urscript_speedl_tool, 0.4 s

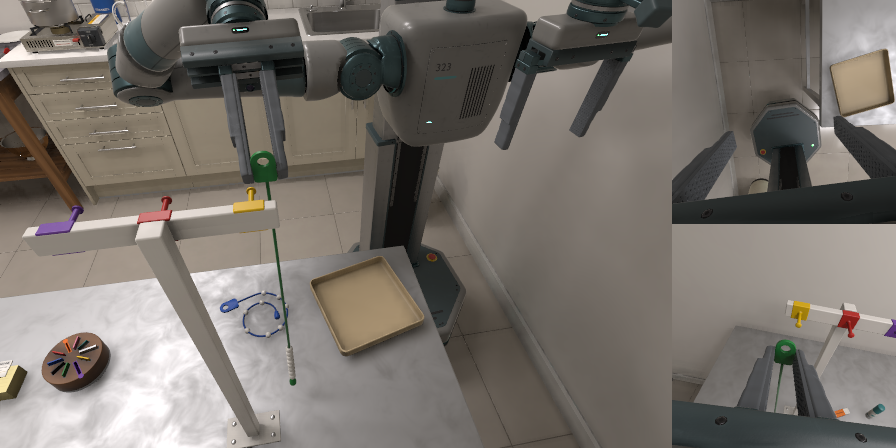R -77 227 316, 20 52 -83, -97 0 -23, 24. L 324 305 512, 0 100 0, -97 0 -26, 128. Camera 695, 0 70 71, 100 1 0

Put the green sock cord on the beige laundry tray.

speedl(in_tool([-0.067, -0.108, -0.101, 0.00, -0.69, 0.01]), a=5) # right
rq_move(255) # right
speedl(in_tool([0.000, -0.001, 0.000, 0.00, 0.00, 0.00]), a=5) # left
rq_move(0) # left
